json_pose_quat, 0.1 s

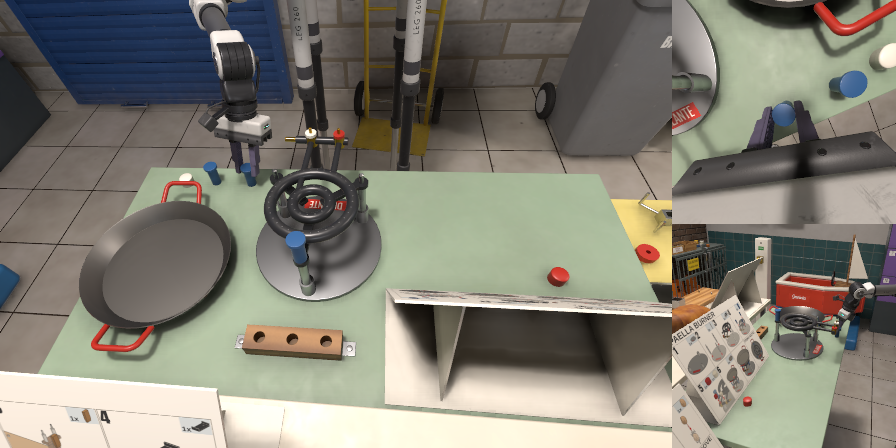R 551 -247 48, 28 -9 -96, -31 -95 0, 28. Base. Camera 1148 4 616, -61 -7 -79, -3 100 -7
{"arm": {"position": [0.551, -0.247, 0.048], "rotation": [0.023, 0.977, -0.153, 0.145], "gripper": 0.028}, "base": [0.000, 0.000, 0.000]}

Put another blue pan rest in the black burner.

{"arm": {"position": [0.551, -0.247, 0.054], "gripper": 0.020}}
